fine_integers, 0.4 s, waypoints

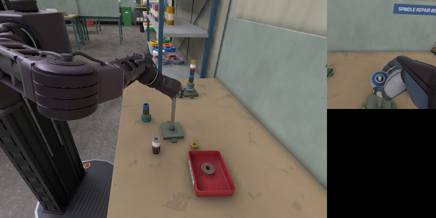R 506 48 201, 10 61 -79, 99 -15 0, 22, tips 12 19 104, 12 69 104, 5 38 52, -9 36 47, -18 35 43. Camera 521 -537 506, -7 83 -55, 99 11 3
50640,4768,20074,-19957,-17097,-6888,2185,1231,1914,10360,1208,6941,10404,546,3777,5246,-884,3604,4723,-1842,3547,4256

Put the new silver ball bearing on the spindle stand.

50611,4824,8506,-19962,-17090,-6882,656,1765,5931,8346,2058,1830,7955,546,3779,5238,-902,3625,4723,-1811,3548,4245
